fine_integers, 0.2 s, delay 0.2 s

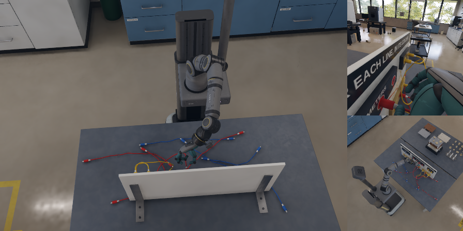R 655 -110 252, 62 -6 -79, -10 -99 0, 15, tips 14 20 90, 14 59 91, 5 36 63. Base. Camera 1239 -153 1574, -54 0 -84, 6 100 -3
65468,-11016,25185,29353,-1491,10186,1497,1361,1985,8998,1424,5875,9114,520,3609,6273,0,0,0

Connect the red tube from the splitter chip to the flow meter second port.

64001,-11045,26723,29370,-1513,10143,1496,1368,1995,8999,1405,5976,9068,520,3654,6207,13,-7,0
